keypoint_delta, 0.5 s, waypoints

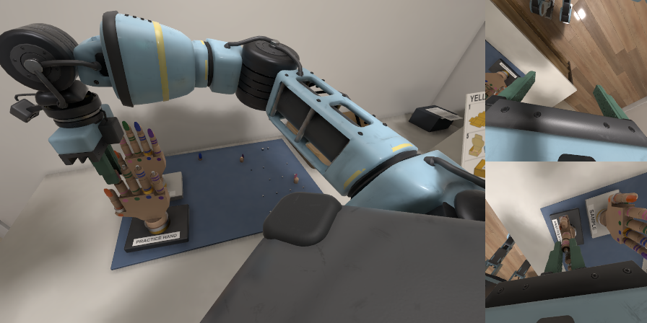R -256 269 282, -1 100 0, -20 -1 98, 15. L -262 121 -102, 0 100 0, -61 0 -79, 110. Base. Head -52 40. Camera 487, 0 64 77, 100 0 0

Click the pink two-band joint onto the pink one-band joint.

R499516502500499513505499485 L499500501500500500500500500
